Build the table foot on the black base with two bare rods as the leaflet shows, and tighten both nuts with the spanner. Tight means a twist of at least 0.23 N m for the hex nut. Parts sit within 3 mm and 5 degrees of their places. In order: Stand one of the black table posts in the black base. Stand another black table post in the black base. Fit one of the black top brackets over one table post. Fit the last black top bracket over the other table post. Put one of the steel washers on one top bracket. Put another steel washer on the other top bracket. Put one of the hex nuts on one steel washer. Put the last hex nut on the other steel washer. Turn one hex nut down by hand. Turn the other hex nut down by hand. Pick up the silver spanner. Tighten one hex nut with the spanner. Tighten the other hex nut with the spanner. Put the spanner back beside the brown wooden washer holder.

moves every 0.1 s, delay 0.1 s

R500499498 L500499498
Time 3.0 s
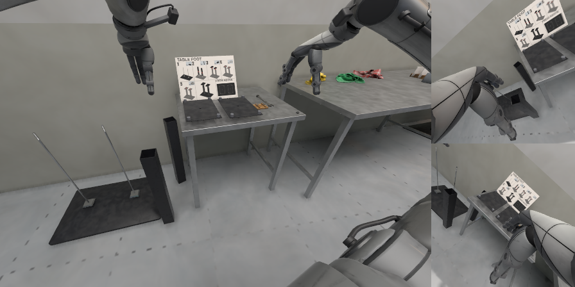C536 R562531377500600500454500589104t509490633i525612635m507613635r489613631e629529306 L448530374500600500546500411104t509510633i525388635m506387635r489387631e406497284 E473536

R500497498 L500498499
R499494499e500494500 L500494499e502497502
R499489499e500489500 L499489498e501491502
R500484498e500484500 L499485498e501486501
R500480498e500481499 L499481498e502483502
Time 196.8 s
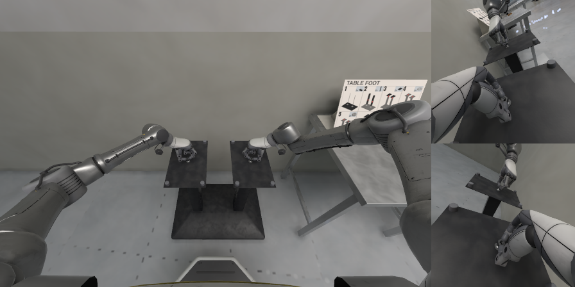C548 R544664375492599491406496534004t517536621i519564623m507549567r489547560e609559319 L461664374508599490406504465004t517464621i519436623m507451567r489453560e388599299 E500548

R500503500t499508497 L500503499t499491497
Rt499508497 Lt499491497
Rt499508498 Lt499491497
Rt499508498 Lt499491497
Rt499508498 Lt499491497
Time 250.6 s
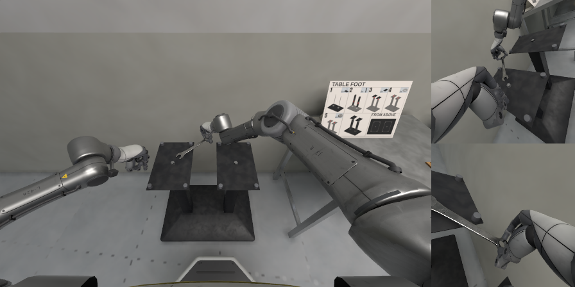C548 R484665412497600504439495579009t517532621i518566623m507548568r489547560e546567332 L423636342500600500443500418000t522453587i519449634m506453580r489457572e353584253 E500548

R496502490t500518493
R493505486t500518494
R493507486t500518494
R495507488t500518494
R498503493t500518493
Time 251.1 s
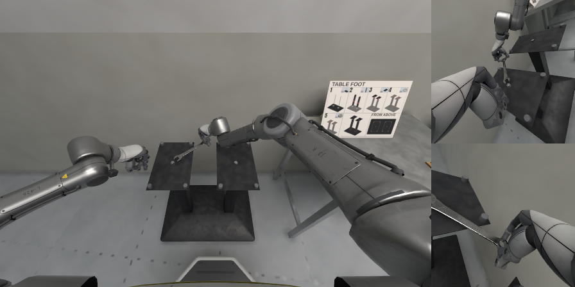C548 R481668408497600504439495579009t517532621i518566623m507548568r489547560e549570332 L423636342500600500443500418000t522453587i519449634m506453580r489457572e353584253 E500548

Rt500518493
R501500498t500518493
Rt500518494
R499500499500499500500t500518494
R494500502500495500500t500518494
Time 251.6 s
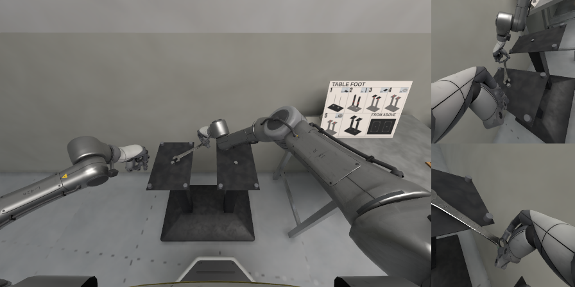C548 R480669406496600504439495579009t517532621i518566623m507548568r489547560e549571331 L423636342500600500443500418000t522453587i519449634m506453580r489457572e353584253 E500548

R489499505500493500500t500518493
R490497504501494500500t500518493
R495497500t500518493
R501499496t500518494
R504500493500502500500t500518494
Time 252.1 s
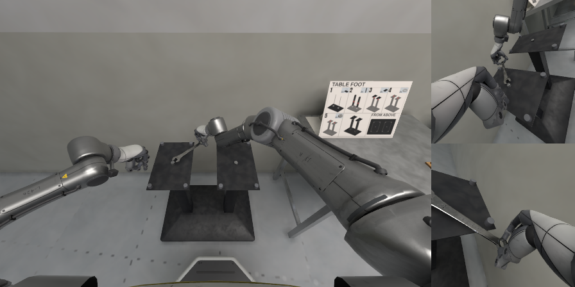C548 R476669409496600504432494573009t517532621i518566623m507548568r489547560e539570330 L423637342500600500443500418000t522453587i519449634m506453580r489457572e353584253 E500548

R507500490500505500500t500518494
R508499489500506500500t500518494
R508499489500505500500t500518494
R507499490500505500500t500518494
R505499492500504500500t500518493e507501500
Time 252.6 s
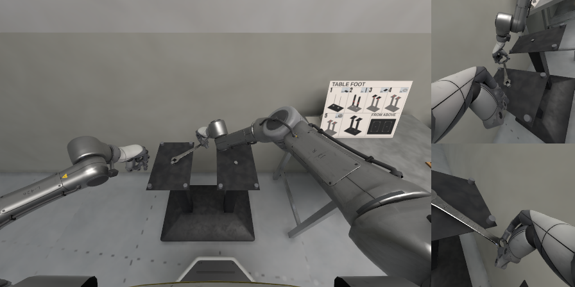C548 R478669405496600504438494578009t517532621i518566623m507548568r489547560e549571331 L423636342500600500443500418000t522453587i519449634m506453580r489457572e353584253 E500548

R502499495t500518493
R498500500500498500500t500518493
R496499502500496500500t500518494
R497499502t499518494
Rt499518494
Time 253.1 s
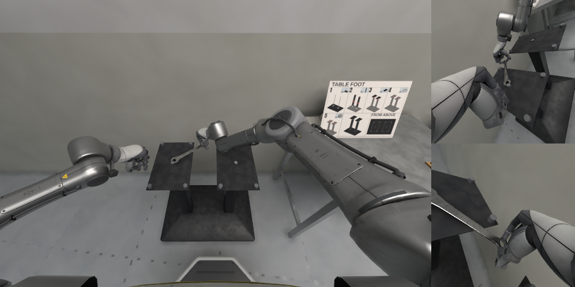C548 R478669404496600504439495579009t517532621i518566623m507548568r489547560e550571331 L423637342500600500443500418000t522453587i519449634m506453580r489457572e353584253 E500548

Rt499518494
R501499498t499518493
Rt499518493
R499499499500499500500t499518494
R499499498t499518494
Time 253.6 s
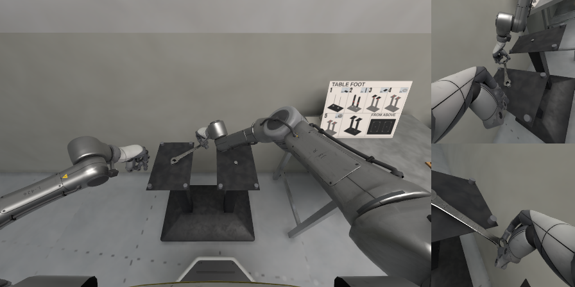C548 R478669404497600504438495578009t517532621i518566623m507548568r489547560e549571331 L423637342500600500443500418000t522453587i519449634m506453580r489457572e353584253 E500548

R502499493500501500500t499518494
R503498491500503500500t499518493
R500498495501501500500t499518494
R496498498501498500500t499518494
R497497497t499518494
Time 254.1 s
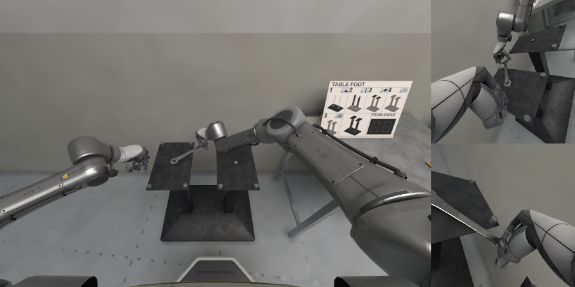C548 R477669403497600504439494579009t517532621i518566623m507548568r489547560e551572331 L423637342500600500443500418000t522453587i519449634m506453580r489457572e352584253 E500548

R499497496500500500500t499518493
Rt499518493
Rt499518493
Rt499518494
Rt499518494
Rt499518494
Rt499518493
R501499498t499518493
Rt499518493
Rt499518494
R501499498t499518494
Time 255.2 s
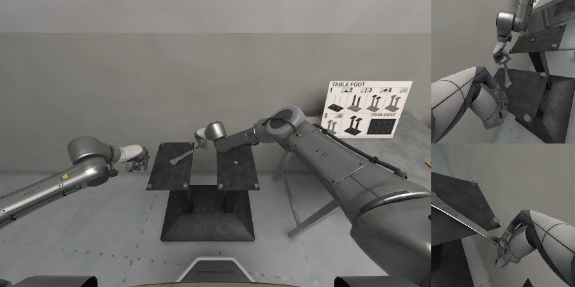C548 R477668402497600504438495579009t517532621i518566623m507548568r489547560e551571331 L423637342500600500443500418000t522453587i519449634m506453580r489457572e353584253 E500548

Rt499518494
Rt499518494
Rt499518493
Rt499518493
Rt499518494
Rt499518494
Rt499518494
Rt499518494
Rt499518494
Rt499518494
Rt499512496i502488495
Rt500503499i501497499
Rt500499500i500501500
hold
R501500499t500499500
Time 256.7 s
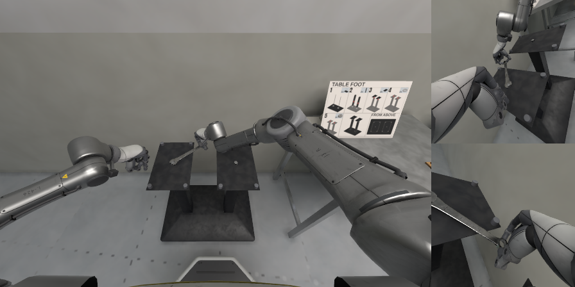C548 R477668402497600504438495579011t516531621i518568624m507548568r489547560e551571331 L423637342500600500443500418000t522453587i519449634m506453580r489457572e353584253 E500548

Rt500499500i500500499
Rt499497500i499503500
Rt499495500i499508500m500499505r500498504
Ri499507500m500499506r500497507
Rt500498501i500503500m500500506r500497507
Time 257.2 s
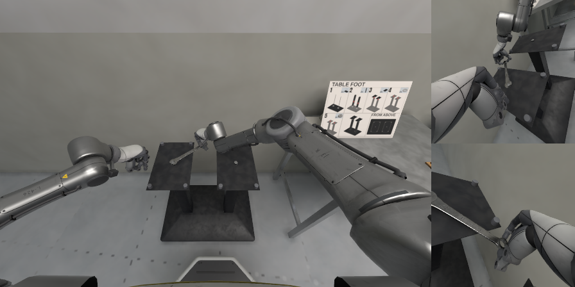C548 R477669402497600504438495579017t516527621i518572624m507548569r489546561e551571331 L423637342500600500443500418000t522453587i519449634m506453580r489457572e353584253 E500548

Rt500501501m500500506r500499506
Rm500500506r500500504
Rr500500503
R500500498t500501500m500500502
R499501498
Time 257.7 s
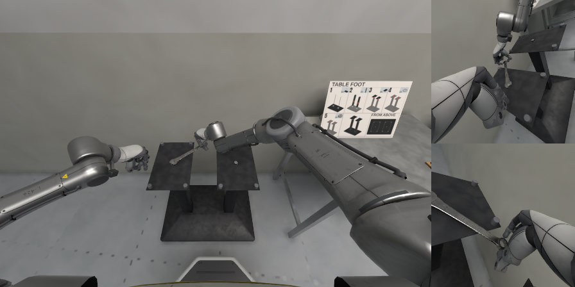C548 R477669402497600504438494579019t516526622i518575624m507547579r489544570e551571331 L423637342500600500443500418000t522453587i519449634m506453580r489457572e353584253 E500548

hold
R501499498
hold
hold
Rt500503500i500498500
